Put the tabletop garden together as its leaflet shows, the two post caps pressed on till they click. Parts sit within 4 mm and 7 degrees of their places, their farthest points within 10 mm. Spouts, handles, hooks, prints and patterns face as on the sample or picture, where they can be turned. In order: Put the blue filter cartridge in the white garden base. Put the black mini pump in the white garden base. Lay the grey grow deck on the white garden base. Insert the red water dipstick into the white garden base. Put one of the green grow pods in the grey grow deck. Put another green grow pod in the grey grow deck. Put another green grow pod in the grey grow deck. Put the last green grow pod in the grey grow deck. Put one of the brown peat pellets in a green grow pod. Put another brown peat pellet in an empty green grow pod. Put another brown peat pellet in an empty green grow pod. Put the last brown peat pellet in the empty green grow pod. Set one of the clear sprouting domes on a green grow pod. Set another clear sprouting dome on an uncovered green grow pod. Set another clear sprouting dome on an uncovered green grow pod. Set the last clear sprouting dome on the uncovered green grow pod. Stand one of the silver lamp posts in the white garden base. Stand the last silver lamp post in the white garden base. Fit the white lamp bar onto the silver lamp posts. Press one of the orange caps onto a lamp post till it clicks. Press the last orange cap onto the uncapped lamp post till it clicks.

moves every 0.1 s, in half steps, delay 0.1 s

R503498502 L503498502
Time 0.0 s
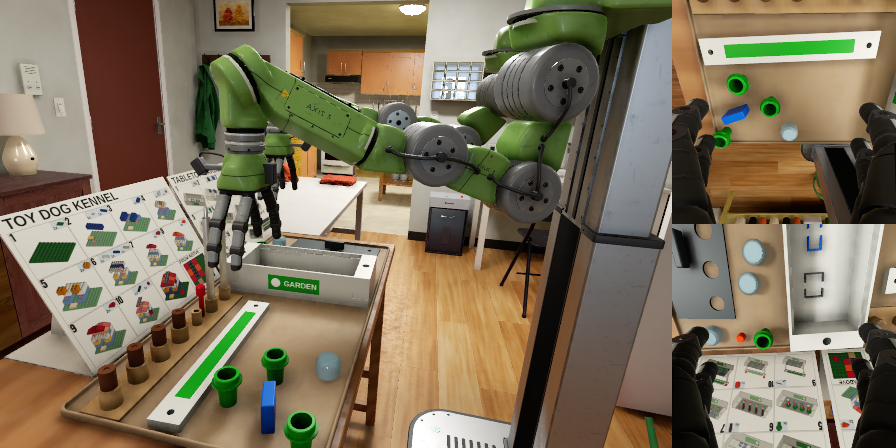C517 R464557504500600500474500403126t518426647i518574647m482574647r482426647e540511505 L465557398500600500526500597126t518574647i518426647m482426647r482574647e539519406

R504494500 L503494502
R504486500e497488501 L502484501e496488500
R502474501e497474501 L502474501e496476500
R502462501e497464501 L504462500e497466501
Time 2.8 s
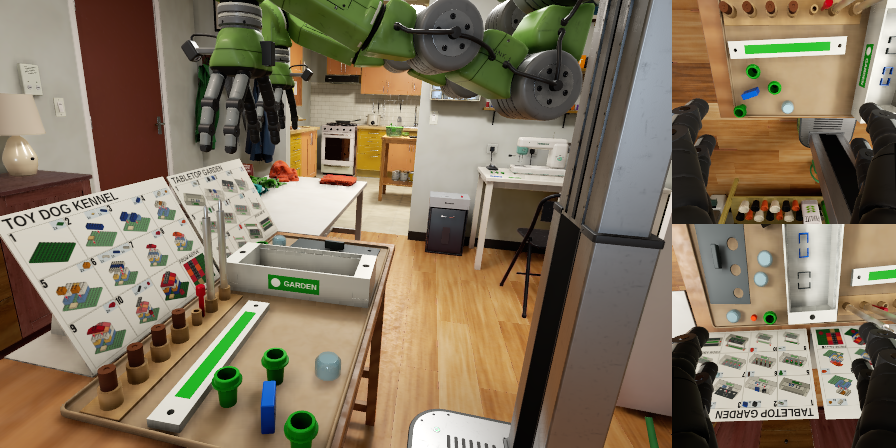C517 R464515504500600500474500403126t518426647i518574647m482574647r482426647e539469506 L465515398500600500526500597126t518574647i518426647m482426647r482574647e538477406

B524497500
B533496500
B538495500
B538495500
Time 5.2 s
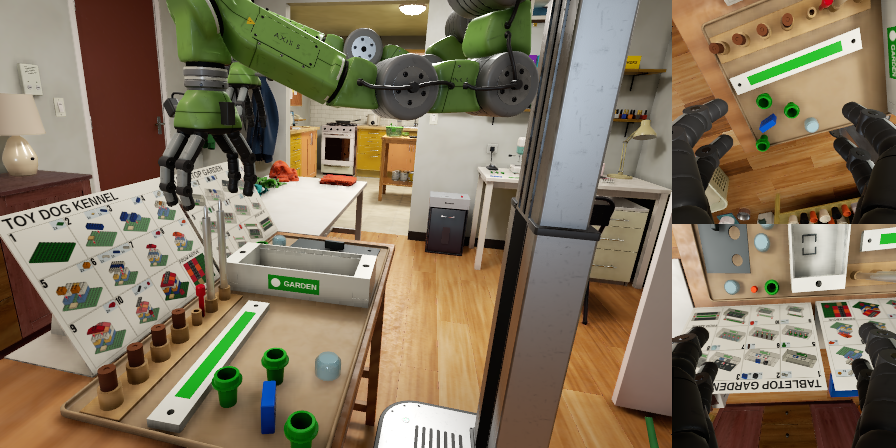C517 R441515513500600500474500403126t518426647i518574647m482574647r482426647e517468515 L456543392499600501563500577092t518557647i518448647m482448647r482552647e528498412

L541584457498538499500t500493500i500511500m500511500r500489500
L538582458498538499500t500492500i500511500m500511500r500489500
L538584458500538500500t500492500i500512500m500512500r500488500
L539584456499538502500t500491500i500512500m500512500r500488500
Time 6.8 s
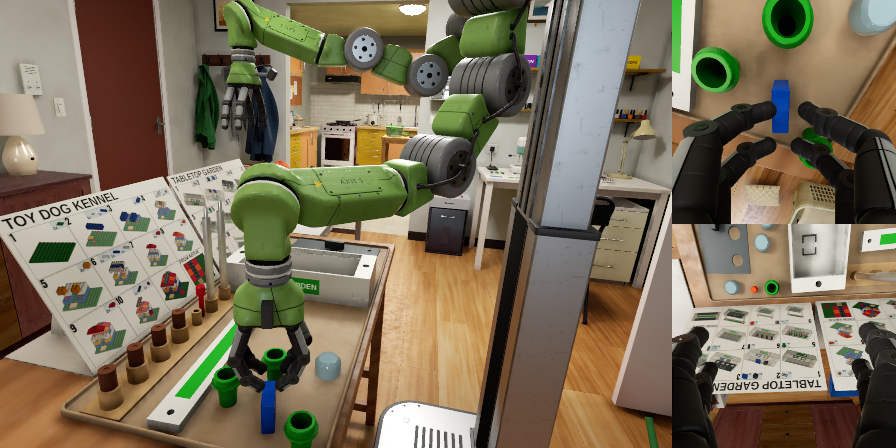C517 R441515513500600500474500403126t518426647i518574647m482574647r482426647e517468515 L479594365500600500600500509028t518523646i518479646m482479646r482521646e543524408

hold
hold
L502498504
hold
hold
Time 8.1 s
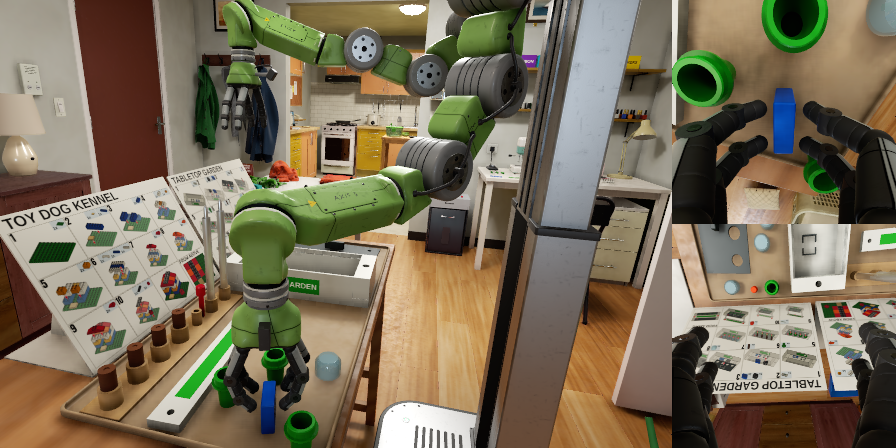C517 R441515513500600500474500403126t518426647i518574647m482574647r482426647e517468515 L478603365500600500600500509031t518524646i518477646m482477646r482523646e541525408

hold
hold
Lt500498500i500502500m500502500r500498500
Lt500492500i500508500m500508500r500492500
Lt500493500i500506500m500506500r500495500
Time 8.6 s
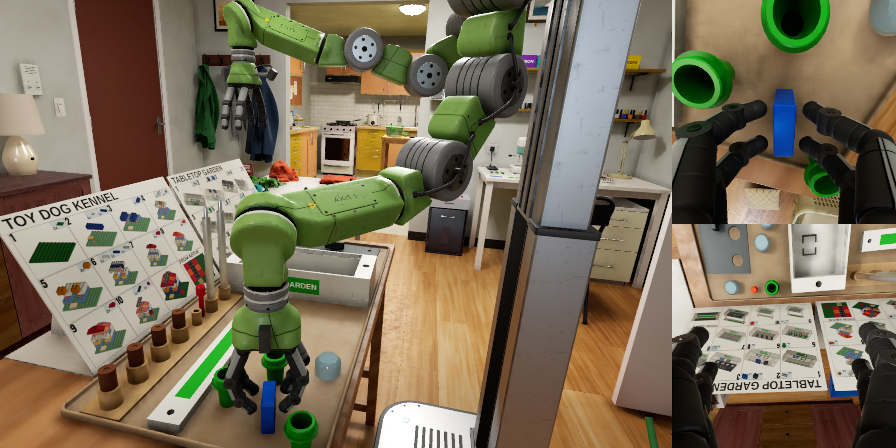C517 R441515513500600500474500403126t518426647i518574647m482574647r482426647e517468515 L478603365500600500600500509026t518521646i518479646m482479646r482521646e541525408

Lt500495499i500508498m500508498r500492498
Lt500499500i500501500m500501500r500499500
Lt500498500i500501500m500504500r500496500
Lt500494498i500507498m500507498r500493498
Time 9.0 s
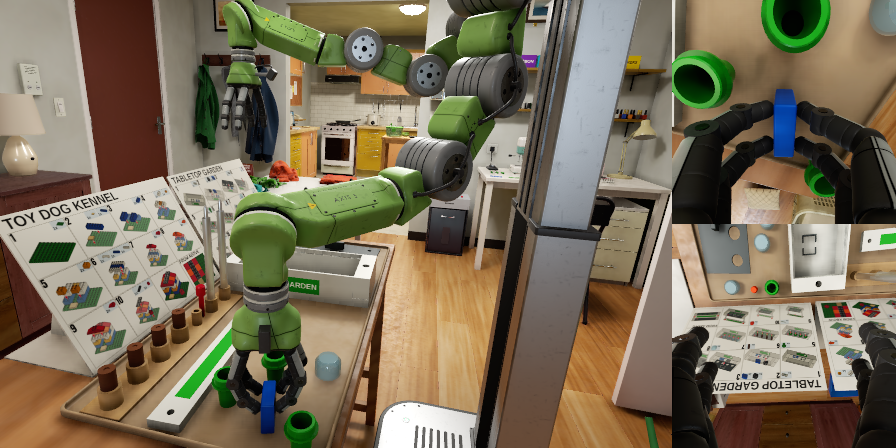C517 R441515513500600500474500403126t518426647i518574647m482574647r482426647e517468515 L478603365500600500600500509018t518517646i518483646m482484647r482517647e541525408

Lt500488495i500518493m500518493r500482493
L503496502t500483492i500526488m500525488r500475488
L503482502i500524488
L502464504500504500500
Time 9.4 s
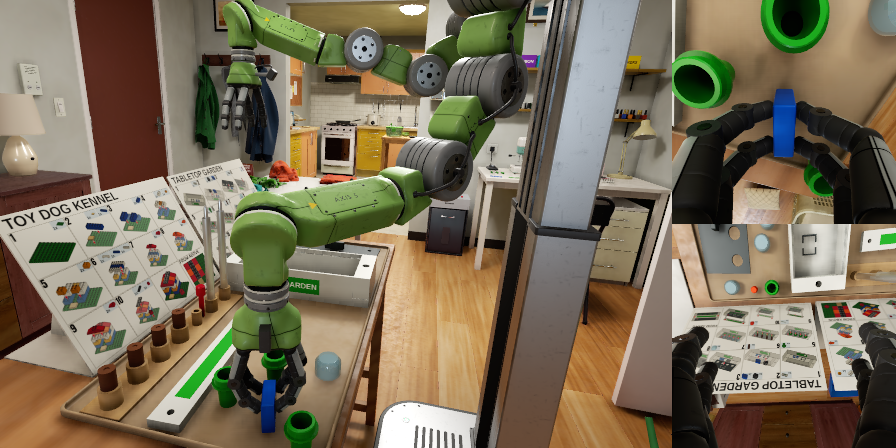C517 R441515513500600500474500403126t518426647i518574647m482574647r482426647e517468515 L478601365500600500600500509013t518515646i518485646m482486646r482515646e542525408

L504446509500516500500i500523489e507498507
L504432517500526500500e510498511
L506432532500532500500
L507438549500534500500
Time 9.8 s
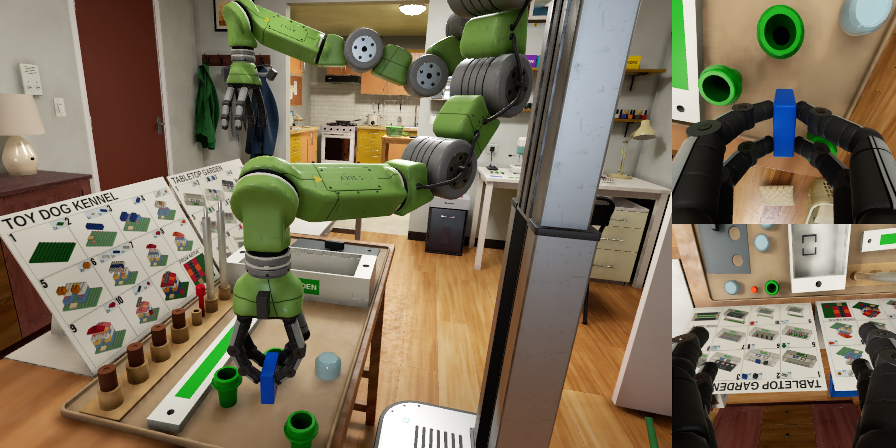C517 R441515513500600500474500403126t518426647i518574647m482574647r482426647e517468515 L479589369499600500600501492013t518515646i518486646m482486646r482515646e545525411

L510452567501536498500
L513464581501538498500
L514480588501538498500
L514490588503538499500
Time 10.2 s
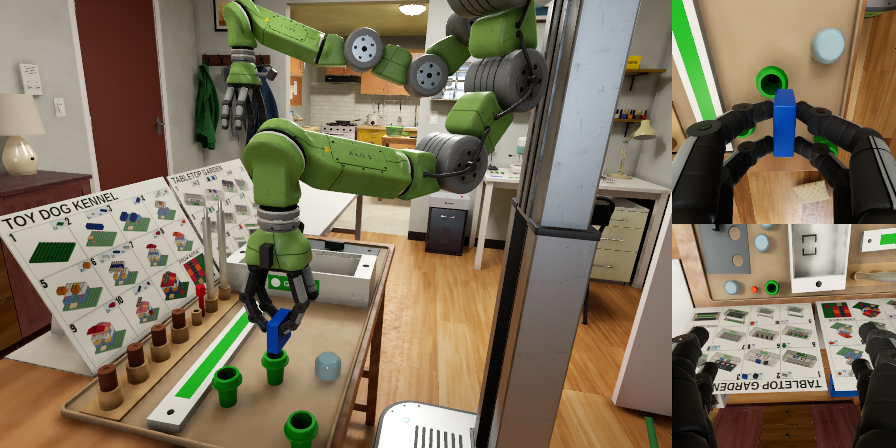C517 R441515513500600500474500403126t518426647i518574647m482574647r482426647e517468515 L481581388500600499592500462013t518515646i518486646m482486646r482515646e552524417

L515494589502538501500
L514496591500538500500
L513498590501538498500
L514498591503538499500
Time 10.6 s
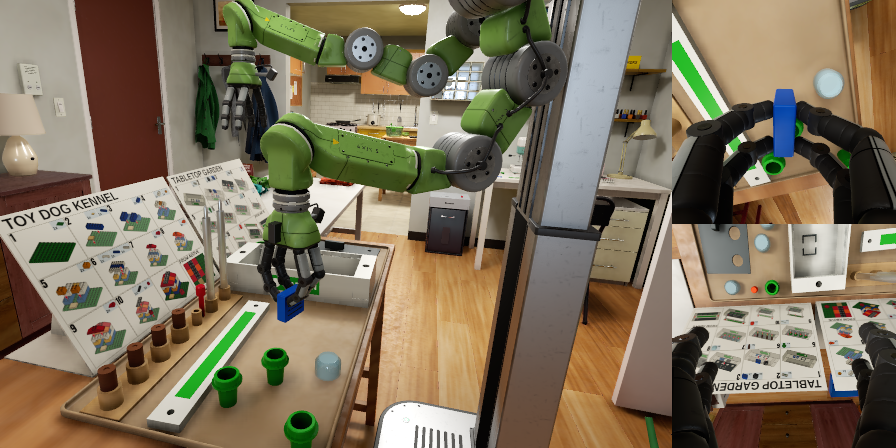C517 R441515513500600500474500403126t518426647i518574647m482574647r482426647e517468515 L483580408500600499578500437013t518515646i518486646m482486646r482515646e559523420

L514498591503538499500
L514496591502540501500
L514496591502540501500e507504497
L514498591501538498500e499504497
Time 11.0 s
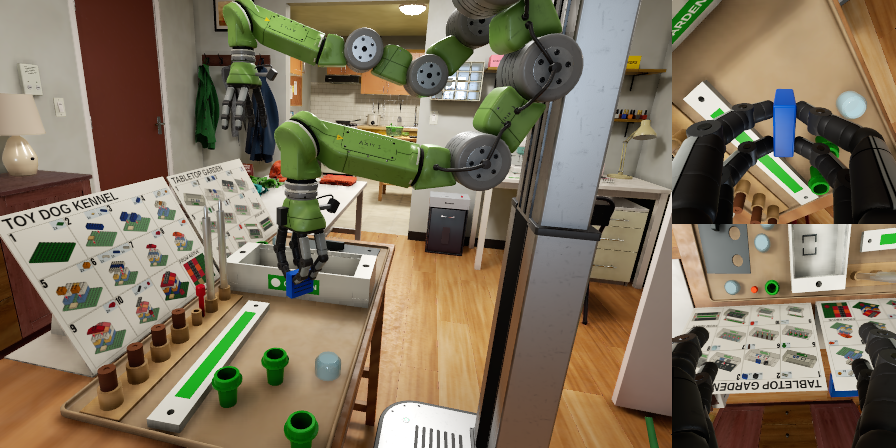C517 R441515513500600500474500403126t518426647i518574647m482574647r482426647e517469515 L486579427499600499556500417013t518515646i518486646m482486646r482515646e563523420

L514498591501538498500e492502498
L512496592503538499500e488500500
L512496592503538499500e483500504
L514496591502538501500e479502508
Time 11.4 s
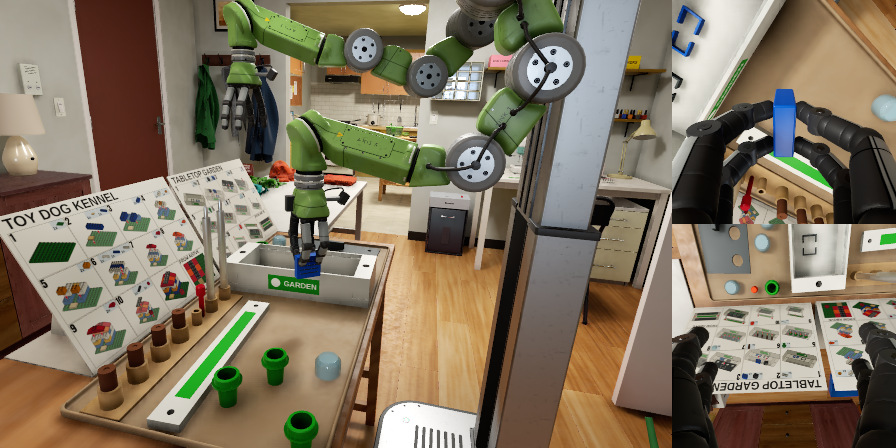C517 R441515513500600500474500403126t518426647i518574647m482574647r482426647e517469515 L488579445500600499533499406013t518515646i518486646m482486646r482515646e561524420

L514496591502538501500
L514498591501538498500
L513498590501538498500
L513500590503538499500
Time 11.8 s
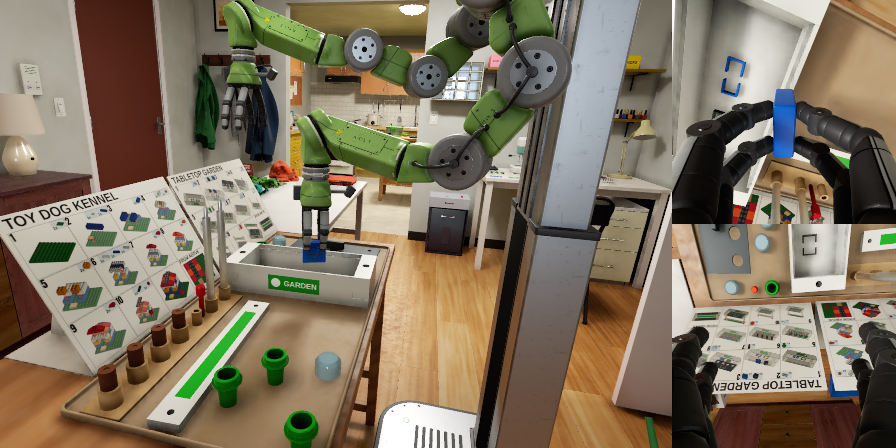C517 R441515513500600500474500403126t518426647i518574647m482574647r482426647e517469515 L491578465500600499504499400013t518515646i518486646m482486646r482515646e555524423

L512506583503536499500
L511510570502532501500
L508514547502522501500
L506516525503514499500
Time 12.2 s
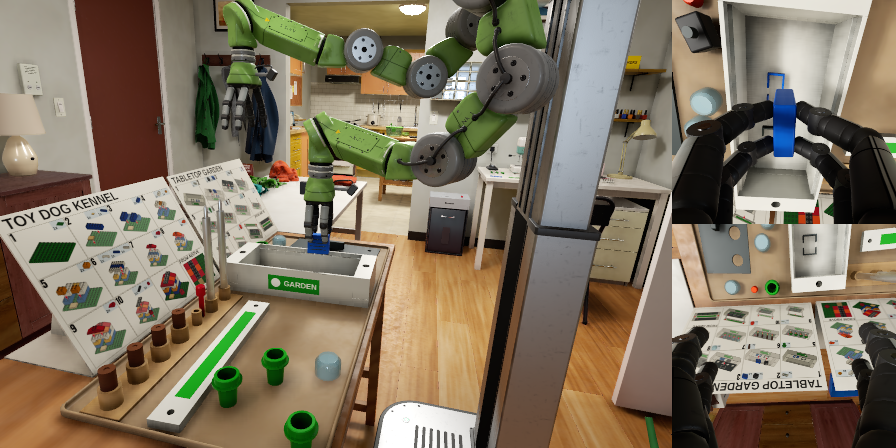C517 R441515514500600500474500403126t518426647i518574647m482574647r482426647e517469515 L492581480500600499480499402013t518515646i518486646m482486646r482515646e550524429

L504510509
L502502501
L501500498500500500500
hold
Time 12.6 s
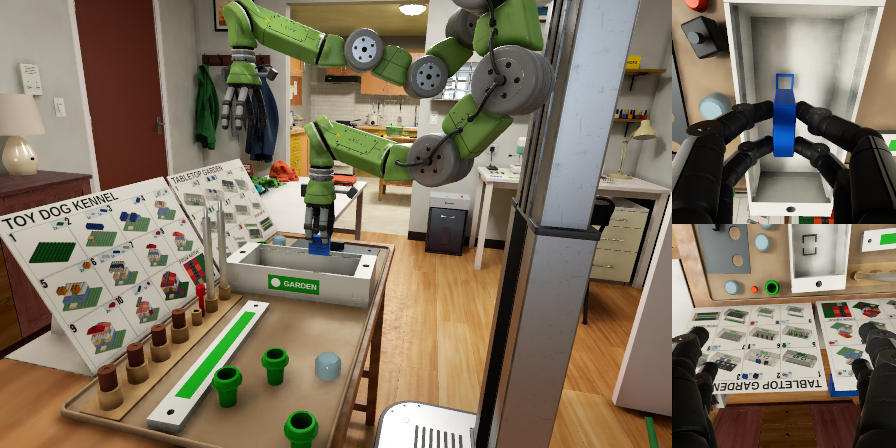C517 R441515513500600500474500403126t518426647i518574647m482574647r482426647e517469515 L492582481500600500478500402013t518515646i518486646m482486646r482515646e550524429

L503500499
L501514498504500498500
L500530496508500495500
L499548494511500490500
L497558493514498490500
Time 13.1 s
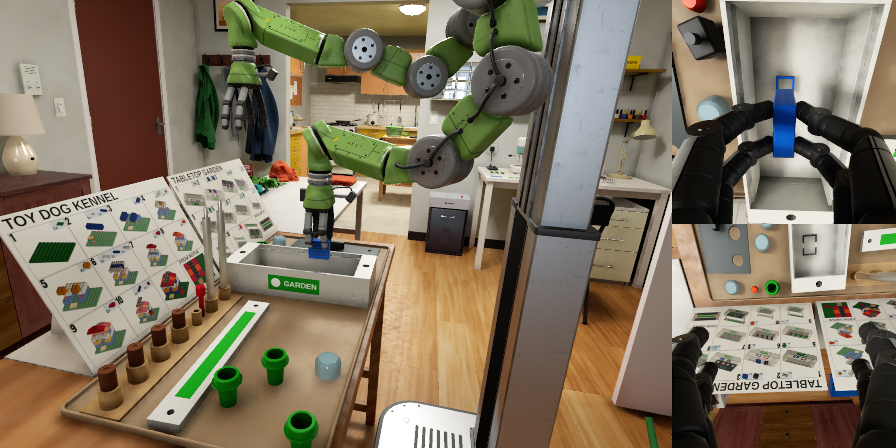C517 R441515514500600500474500403126t518426647i518574647m482574647r482426647e517469515 L492587481503600504478504402013t518515646i518486646m482486646r482515646e550526429

L497554493512498491500
L498542496510500492500
L499528497
L501516498
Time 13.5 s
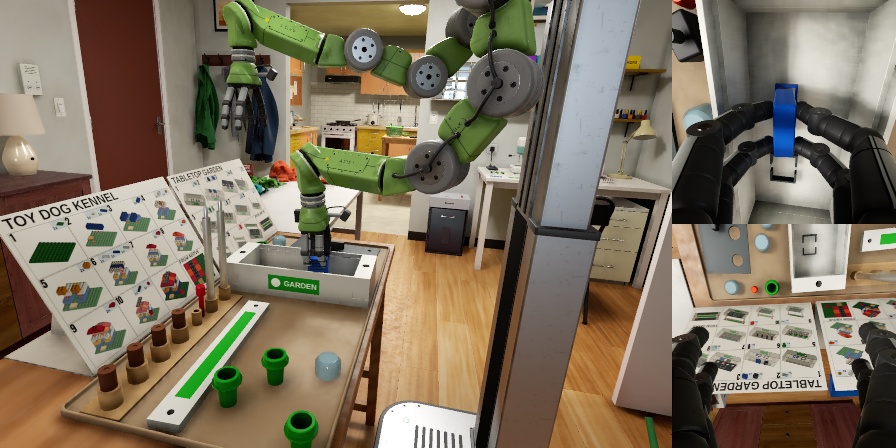C517 R441515513500600500474500403126t518426647i518574647m482574647r482426647e517469515 L491598480511599512480514403013t518515646i518486646m482486646r482515646e548528429

L498506496
L491500495
L497504498497500505500
L503508502492500509500
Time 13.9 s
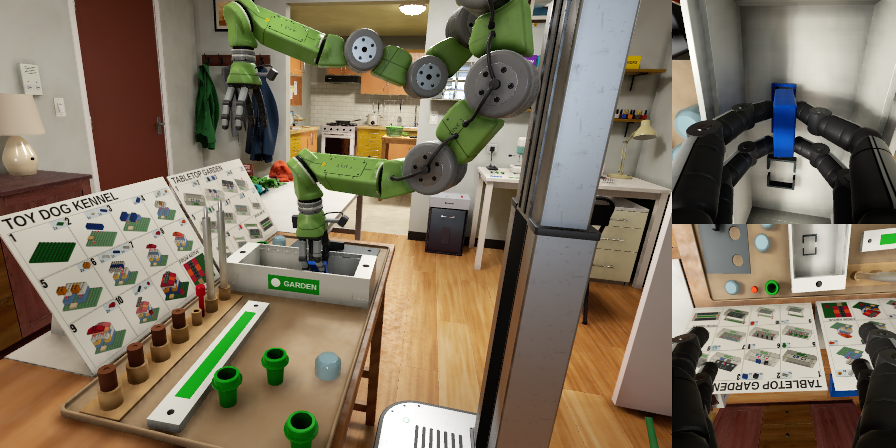C517 R441515514500600500474500403126t518426647i518574647m482574647r482426647e517469515 L490600479510599512480514403013t518515646i518486645m482485646r482515646e548528429

L509510508484500514500
L513510510481500516500
L509506508488500512500
hold
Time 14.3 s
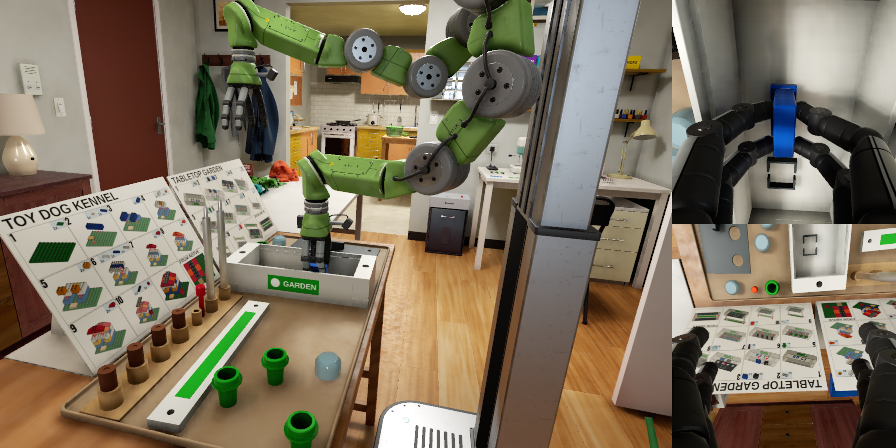C517 R441515514500600500474500403126t518426647i518574647m482574647r482426647e517469515 L492602481500600501479501402013t518515646i518486645m482486646r482515646e549528430

hold
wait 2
L503500499
L504500498
hold
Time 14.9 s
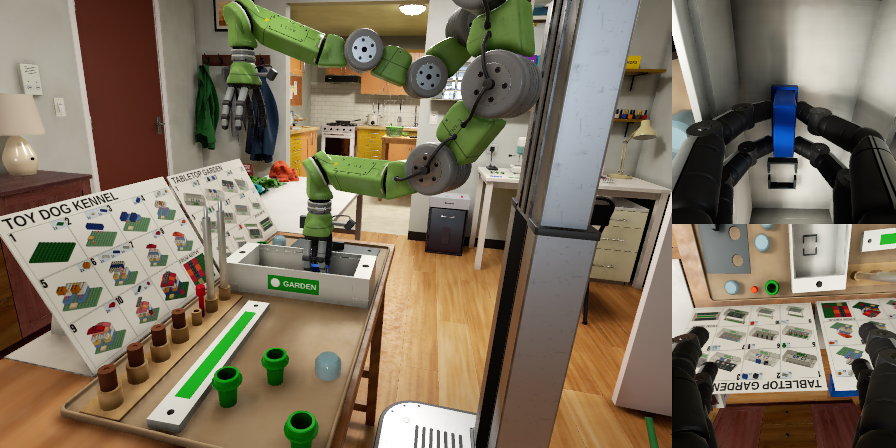C517 R441515514500600500474500403126t518426647i518574647m482574647r482426647e517469515 L492602481500600501479500402013t518515646i518486645m482486646r482515646e550528429

hold
L503500499498500499500
hold
Lt500489496i500517493m500518492r500482492
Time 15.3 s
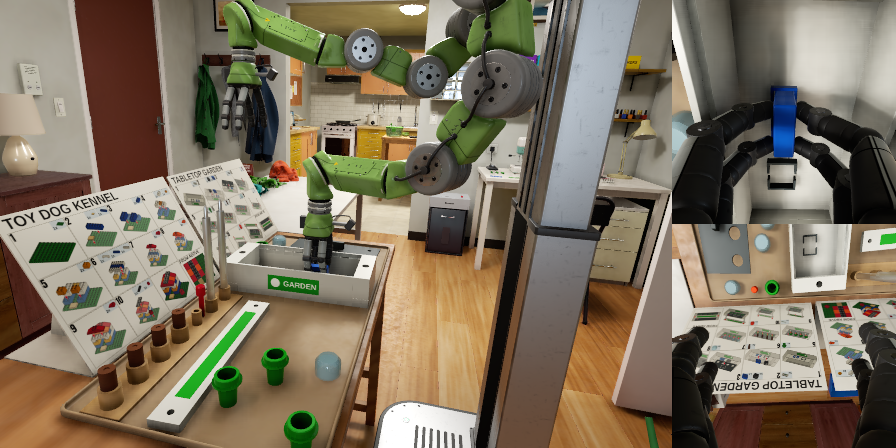C517 R441515514500600500474500403126t518426647i518574647m482574647r482426647e517469515 L492602481500600500479500402013t518515646i518486646m482486646r482515646e549528430

Lt500496499i500506498m500507498r500494498
L501498498t500501500i500499500m500499500r500501500
Lt500501500i500499500r500501500
Lt500502500i500498500m500498500r500501500
Lt500502500i500498500m500498500r500502500
Lt500504500i500497500m500496500r500503500
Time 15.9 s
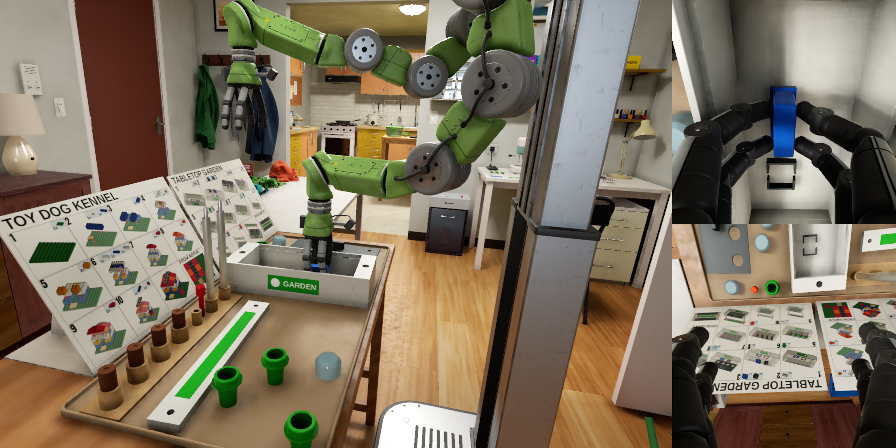C517 R441515514500600500474500403126t518426647i518574647m482574647r482426647e517469515 L492602480500600500479500402018t518518646i518483646m482483646r482517646e549528430

L502496501t500501500i500498500m500498500r500502500
L502484501502500501500t500507500i500493500m500492500r500507500
L502470501t500512500i500487500m500487500r500513500
L504456500502508504500t500514500i500485500m500485500r500515500
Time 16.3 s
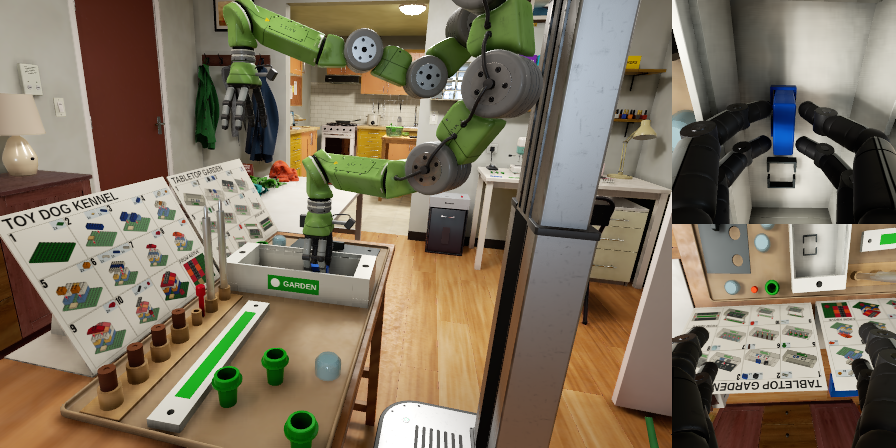C517 R441515514500600500474500403126t518426647i518574647m482574647r482426647e517469515 L492599481500600501479501402033t518525646i518476646m482476646r482524646e550528429

L504446500501516506500
L506442501502526508500t500505500
L507444504503534511500
L509446508504536509500
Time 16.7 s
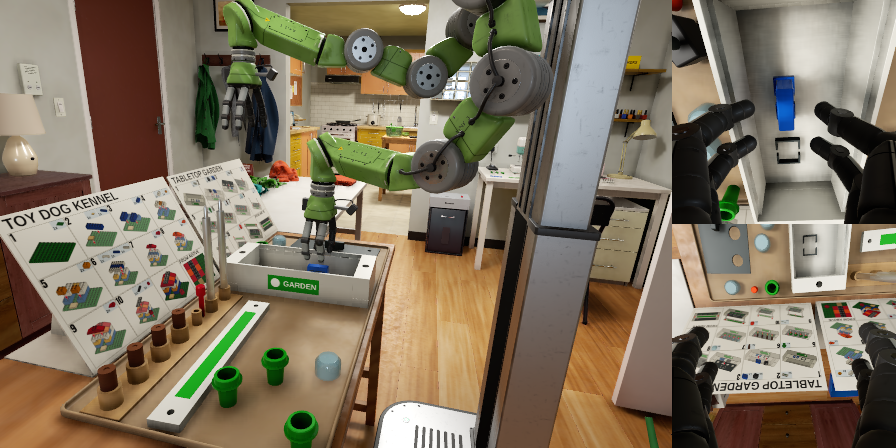C517 R441515514500600500474500403126t518426647i518574647m482574647r482426647e517469515 L493587481493600503461500408053t518535646i518466646m482465646r482535646e553526426

L513448513504536509500
L522456518505536510500
L529466525506536509500
L534484533507536507500
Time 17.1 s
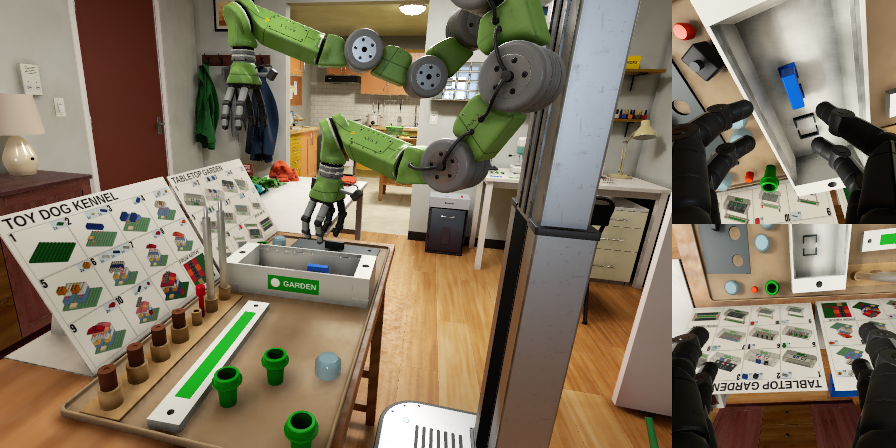C517 R441515514500600500474500403126t518426647i518574647m482574647r482426647e517469515 L496578485488599509440500420054t518535646i518465646m482465646r482535646e557526423

L536502536509536508500
L536516536509536508500
L534524533507536507500
L532530532510536506500
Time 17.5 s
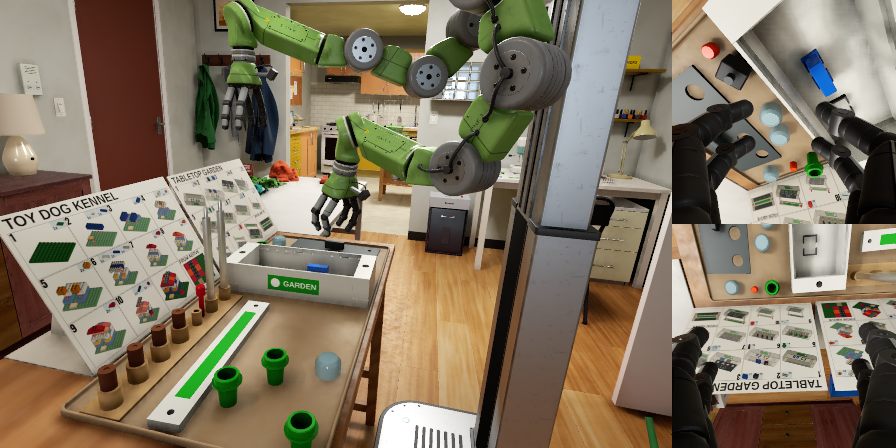C517 R441515514500600500474500403126t518426647i518574647m482574647r482426647e517469515 L503579493486597518420500440054t518535646i518465646m482465646r482535646e560527421

L532530532511536505500
L533530530511536505500
L531532531511536505500
L531532531511534505500
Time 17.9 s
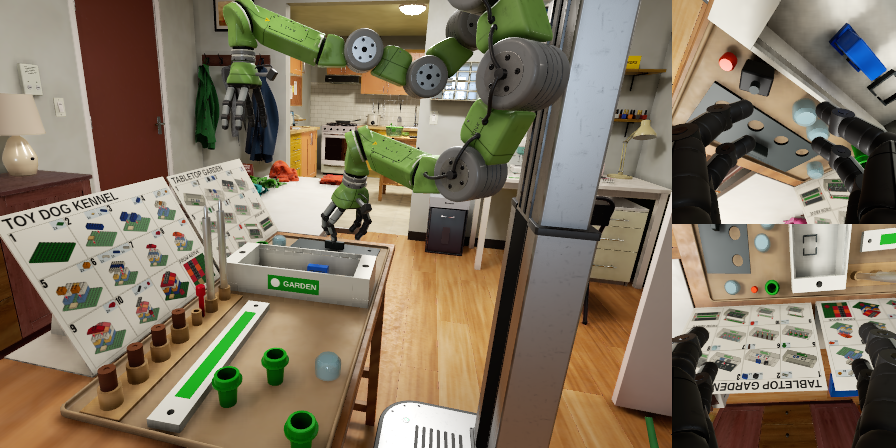C517 R441515514500600500474500403126t518426647i518574647m482574647r482426647e517469515 L511587501489595530405500467054t518535646i518465646m482465646r482535646e561529418

L531528531512534503500
L524522522511528502500
L515516514506518501500
L509508508503508499500
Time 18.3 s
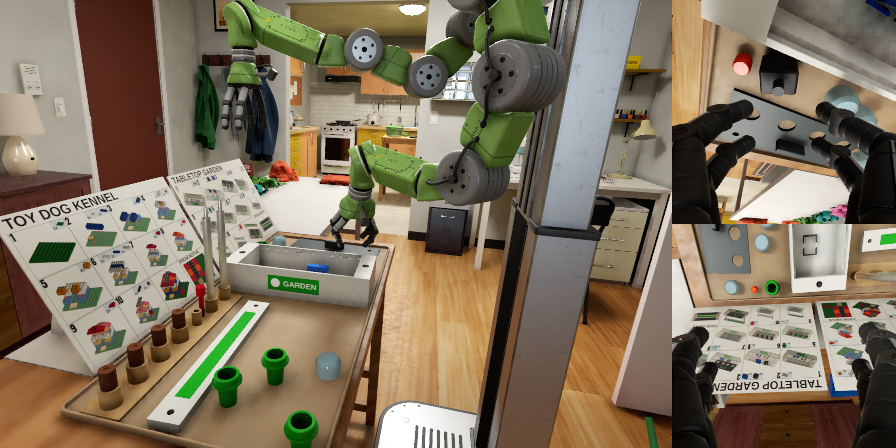C517 R441515514500600500474500403126t518426647i518574647m482574647r482426647e517469515 L516592506494592538401499487054t518535646i518465646m482465646r482535646e561531418

hold
hold
hold
L501512498
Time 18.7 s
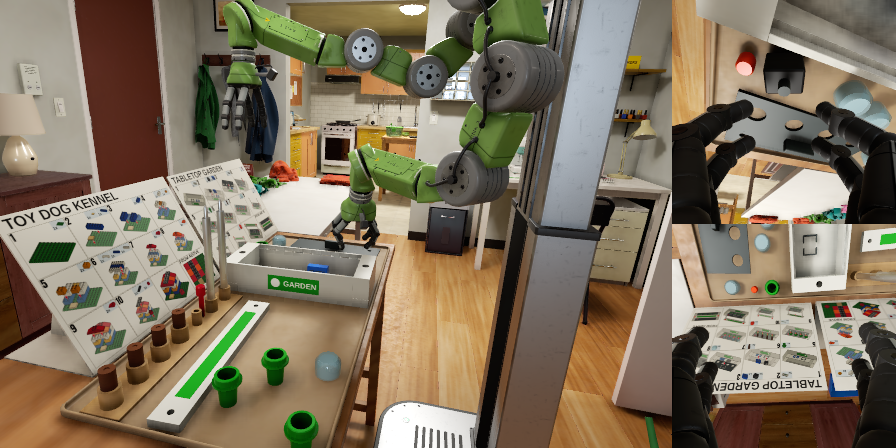C517 R441515514500600500474500403126t518426647i518574647m482574647r482426647e517469515 L516593507495592539401500488054t518535646i518465646m482465646r482535646e561531418

L501526498
L503540499
L503548499
L503538499
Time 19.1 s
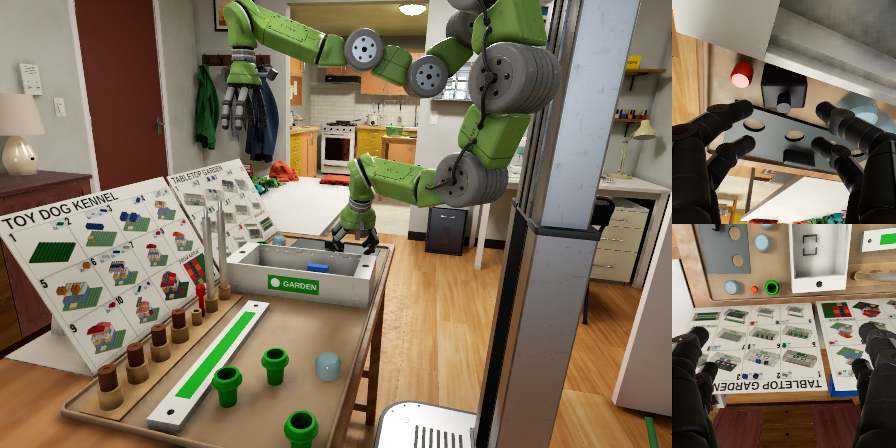C517 R441515514500600500474500403126t518426647i518574647m482574647r482426647e517469515 L516602507496592539401500488054t518535646i518465646m482465646r482535646e561532419

L503524499
L502510501
hold
hold
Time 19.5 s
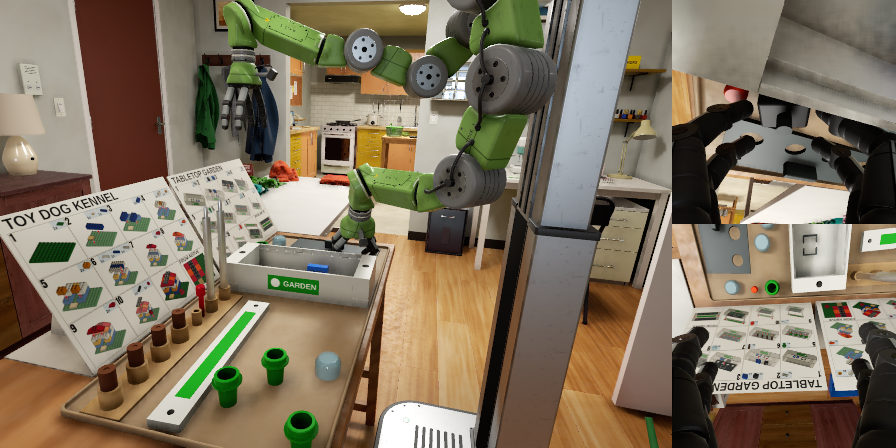C517 R441515514500600500474500403126t518426647i518574647m482574647r482426647e517469515 L516604507495592539401500488053t518535646i518465646m482465646r482535646e561532419

Lt500498500i500502500m500502500r500498500
Lt500492500i500508500m500508500r500492500
Lt500498500i500501500m500501500r500499500
Lt500495499i500508499m500508499r500492499
Lt500498500i500501500m500502500r500498500
Lt500496500i500504500m500504500r500496500
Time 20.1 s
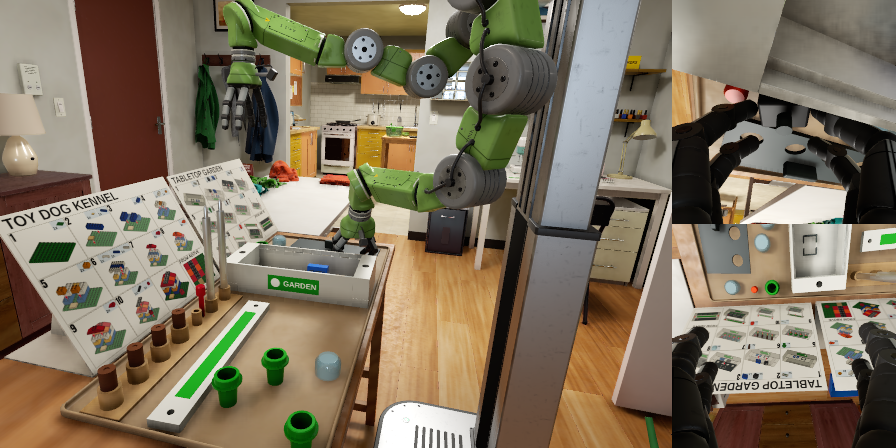C517 R441515514500600500474500403126t518426647i518574647m482574647r482426647e517469515 L516604507495592539401500488043t518530646i518471646m482470646r482529646e561532419

Lt500496501i500504501m500504501r500496501
Lt500501501
Lt500499500i500502500m500502500r500498500
Lt500492497i500511497m500509497r500491497
